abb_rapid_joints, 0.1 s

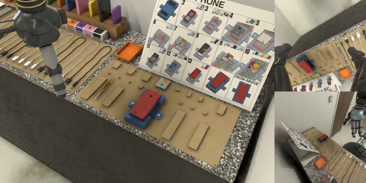R joints 6 25 25 112 -14 46 -67, 635 147 205, 0 0 -100, -8 100 0, 142, tips 0 -84 176, 30 122 160, 0 81 179, -30 122 160. Torso joints 605. Base. Camera 645 -428 673, 26 64 -72, 93 -37 0
MoveAbsJ [6.0,25.3,24.9,111.8,-14.4,46.1,-67.5], vmax, fine, tool0;
g_MoveTo 141.8;
Set_thumb [0.0,-84.1,176.4];
Set_index [30.3,121.7,159.7];
Set_middle [0.0,81.1,178.6];
Set_ring [-30.3,121.7,159.7];
Set_torso [605.0];
Set_base [0.0,0.0,0.0];

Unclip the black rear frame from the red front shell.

MoveAbsJ [7.0,28.1,25.1,110.1,-16.3,45.4,-71.9], vmax, fine, tool0;
g_MoveTo 125.0;
Set_thumb [0.0,-75.1,175.4];
Set_index [30.3,124.4,157.0];
Set_middle [0.0,71.1,177.6];
Set_ring [-30.3,124.4,157.0];
